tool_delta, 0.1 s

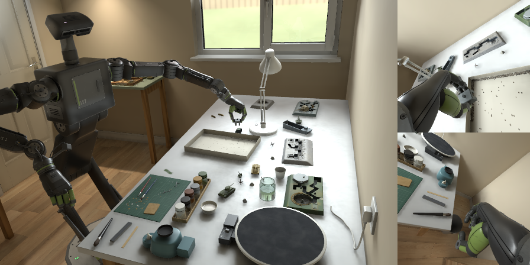R -510 664 927, -1 100 0, 76 1 -65, 12, tips 18 28 107, 17 66 108, 6 44 74, -10 40 66, -21 38 59. L 167 674 1635, 0 100 1, -100 0 -2, 23, tips 15 -26 124, 24 -63 125, 6 -64 125, -10 -43 56, -22 -42 51. Base. Camera 1567, -3 41 91, 100 7 0

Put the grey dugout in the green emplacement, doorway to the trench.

R500499500500500500500t500500500i500500500m500500500r500500499l500500500 L499501499500500500486t501485496i499508497m500507497r500500500l501501501 B500487460
